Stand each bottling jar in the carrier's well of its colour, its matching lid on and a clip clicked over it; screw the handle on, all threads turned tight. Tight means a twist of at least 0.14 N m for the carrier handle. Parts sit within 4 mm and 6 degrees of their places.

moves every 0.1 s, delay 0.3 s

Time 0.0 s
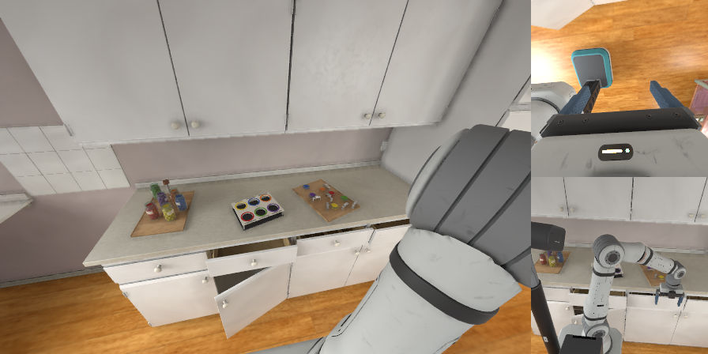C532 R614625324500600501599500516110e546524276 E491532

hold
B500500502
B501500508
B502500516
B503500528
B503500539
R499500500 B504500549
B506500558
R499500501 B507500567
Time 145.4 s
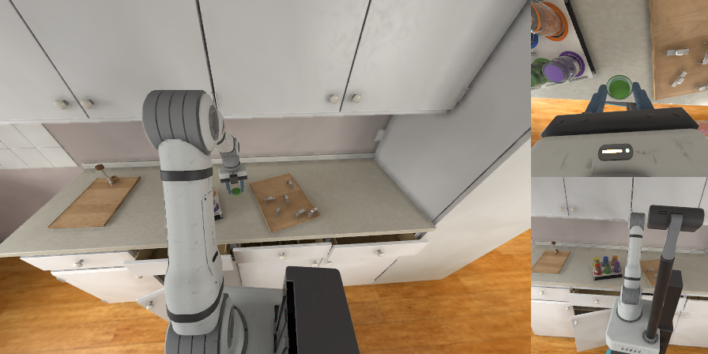C541 R461647391501600500597499524047e466533317 E413541

R448497493500494500500
R448501493500494500500
R449505493499494501500
R453509494499494501500
R459511496500495501500
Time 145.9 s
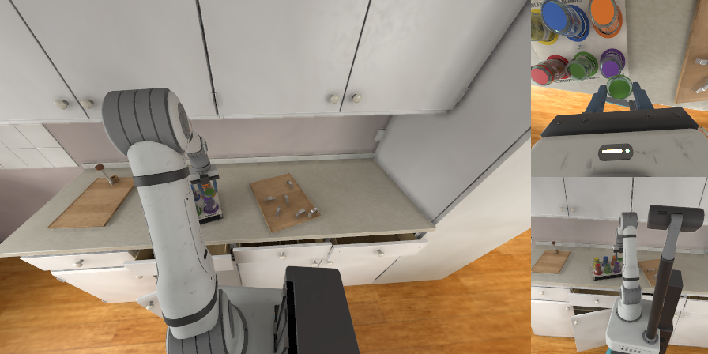C541 R432646386501600500594499535047e454532314 E413541

R471510497501496501500
R483506498
R493503499500499500500
hold
hold
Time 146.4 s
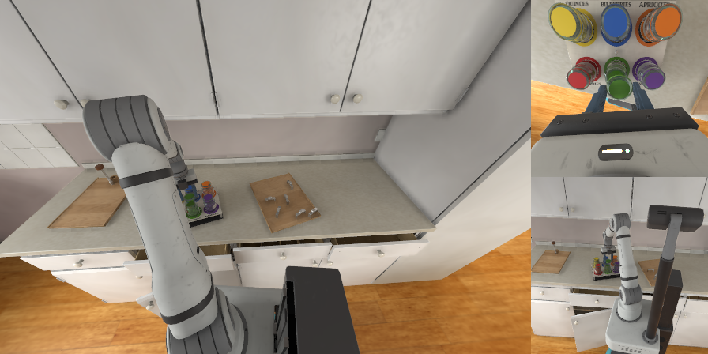C541 R413650384500600500590500543047e446536317 E413541

hold
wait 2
R500505499
R500511499
R499515500
R499515500
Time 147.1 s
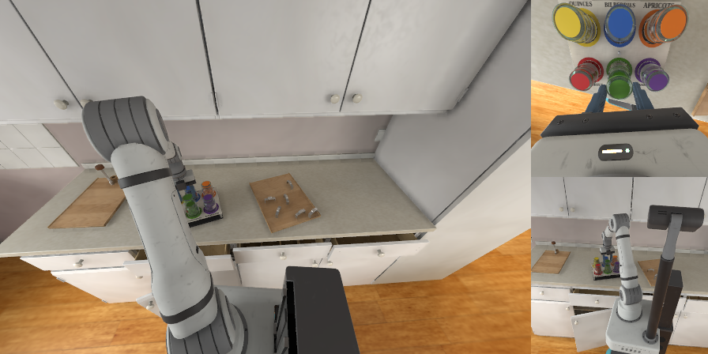C541 R413651384500600500590500543047e445536317 E413541

R500513500
R500510500
hold
R500502500
hold
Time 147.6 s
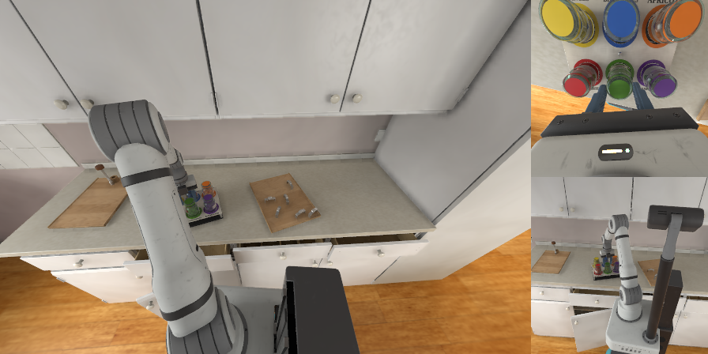C541 R412658384500600500590500543047e443539321 E413541

hold
R500502500500500500516
hold
hold
hold
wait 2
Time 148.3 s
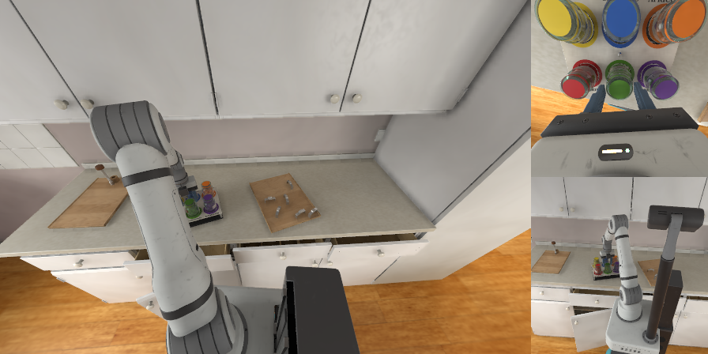C541 R412659384500600500590500543063e443539321 E413541

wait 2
R500492500
R501484500
R504474501500501500500
R510468502500502500475
R523472506500503500500
